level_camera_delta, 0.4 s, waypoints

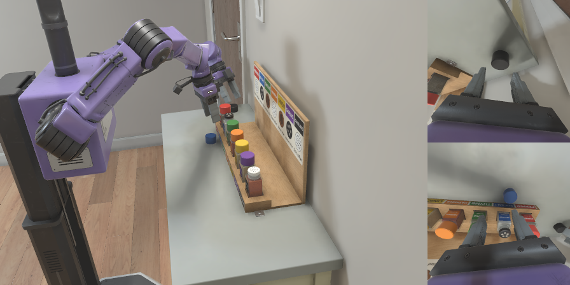R -43 538 1200, 17 98 7, -41 0 91, 54. L 37 600 1504, 39 86 -34, 66 0 75, 54. Base. Camera 660, -3 47 88, 100 7 0

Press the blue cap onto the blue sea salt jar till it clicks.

R487563536501511499500 L500500500 B500500500
